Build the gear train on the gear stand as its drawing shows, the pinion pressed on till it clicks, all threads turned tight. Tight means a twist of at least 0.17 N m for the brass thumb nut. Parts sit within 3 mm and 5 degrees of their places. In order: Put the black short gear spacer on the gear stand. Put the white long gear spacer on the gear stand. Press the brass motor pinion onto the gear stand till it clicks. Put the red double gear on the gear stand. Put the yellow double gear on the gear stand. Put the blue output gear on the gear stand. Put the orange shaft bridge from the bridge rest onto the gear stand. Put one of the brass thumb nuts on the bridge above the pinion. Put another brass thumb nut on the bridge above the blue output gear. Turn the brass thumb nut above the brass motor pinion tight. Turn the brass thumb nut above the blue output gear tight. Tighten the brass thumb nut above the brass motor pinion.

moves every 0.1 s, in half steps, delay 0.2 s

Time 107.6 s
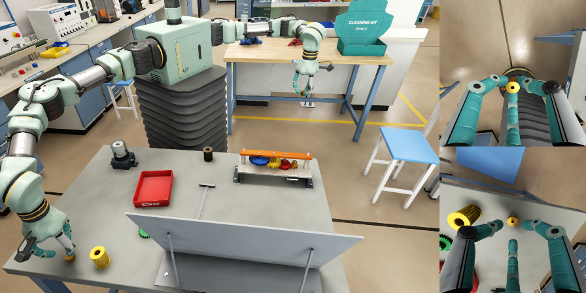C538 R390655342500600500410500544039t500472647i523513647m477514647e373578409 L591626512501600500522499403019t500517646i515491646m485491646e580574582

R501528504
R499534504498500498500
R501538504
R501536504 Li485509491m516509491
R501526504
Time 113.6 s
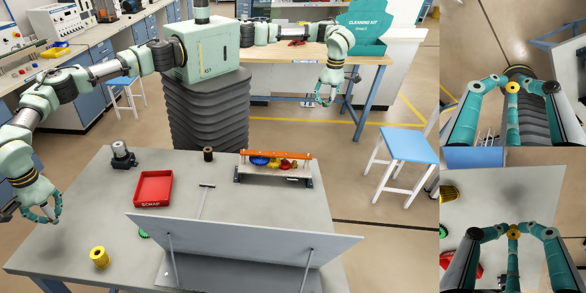C538 R376646360501600499423501564019t500484646i516509646m485509646e374577431 L606626484500600500499500400019t500517646i516492646m485491646e619574553

hold
R497496505500500500500
hold
hold
hold
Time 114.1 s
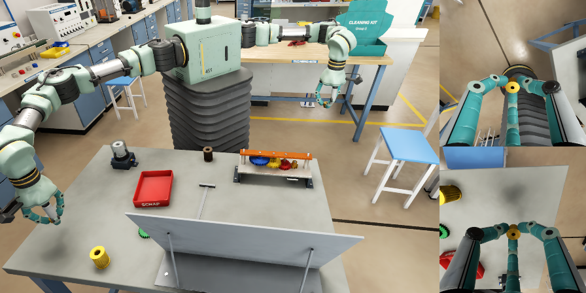C538 R378646360500600499423501564019t500484646i516509646m485509646e375577430 L607626484500600500499500400019t500517646i515491646m485491646e619574553

R518486509500492500500 L494500489500488500500
R534478518500484500500 L485500474500474500500
R556474530500474500500 L474500456500458500500
R574476537500466500500 L470500445500448500500
R589478543500460500500 L464502435500438500500
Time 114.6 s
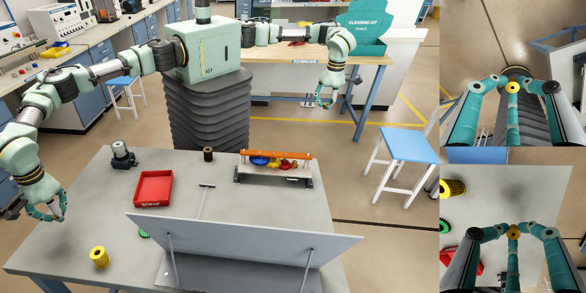C538 R381644362500600500419500559019t500484646i516509646m485509646e374577431 L606627480500600500509500400019t500517646i515491646m485491646e619575550

R598480547500458500500 L463502430498434500500
R601482551502456500500 L460504428498430500500
R601482551502456500500 L460502426498430500500
R601484551502456500500 L458504426500430500500
R602484548500456500500 L460502426500430500500
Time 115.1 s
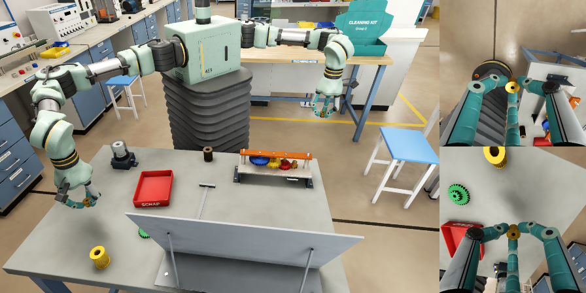C538 R402640371500600500405500531019t500484646i516509646m485509646e371576435 L598628464500600500555500417019t500517646i515491646m485491646e616578534

R602486548500456500500 L460502426500430500500
R603486550500456500500 L460502428500430500500
R603486550502456498500 L460502428498432500500
R601486551502456498500 L460502428498432498500
R601486551502456500500 L460502426498430498500e447498422
